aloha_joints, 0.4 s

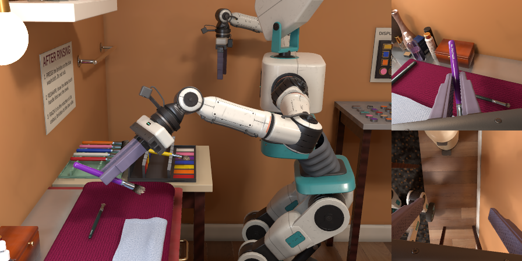R joints 0 113 23 107 -61 103 -154, 338 -414 214, 0 0 -100, 0 -100 0, 128. L joints 130 101 -110 86 -118 59 -158, 462 765 175, 65 47 -60, 58 -81 -1, 13. Torso joints 204. Base. Camera 94 1713 580, 16 -95 -28, -99 -17 1
[2.265, 1.756, -1.921, 1.493, -2.061, 1.026, -2.752, 0.10, -0.004, 1.970, 0.401, 1.874, -1.059, 1.796, -2.696, 1.00, 0.204, 0.000, 0.000, 0.000]

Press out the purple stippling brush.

[2.267, 1.815, -1.914, 1.375, -2.062, 0.895, -2.842, 0.00, -0.005, 1.972, 0.402, 1.873, -1.058, 1.796, -2.697, 1.00, 0.204, 0.000, 0.000, 0.000]
